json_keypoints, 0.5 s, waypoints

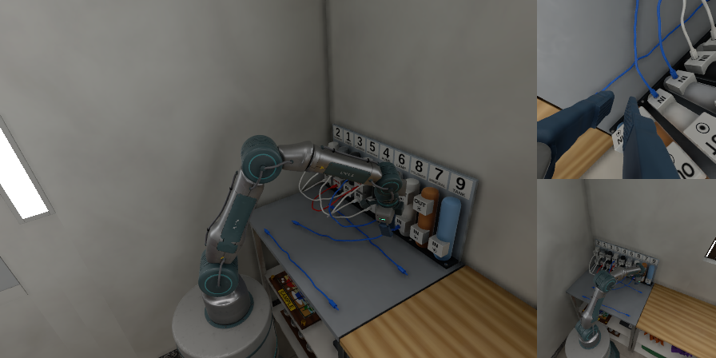R 616 -139 160, 29 16 -94, 82 47 33, 21. Base. Camera -55 -765 867, 33 82 -48, 89 -43 -13
{"arm": {"points": [581.8, -158.3, 273.1, 599.6, -148.2, 153.1, 633.0, -128.9, 166.7]}, "base": [0.0, 0.0, 0.000]}

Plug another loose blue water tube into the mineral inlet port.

{"arm": {"points": [560.9, -174.3, 284.6, 576.8, -170.6, 163.9, 615.3, -164.1, 176.2]}, "base": [0.1, 0.0, 0.000]}
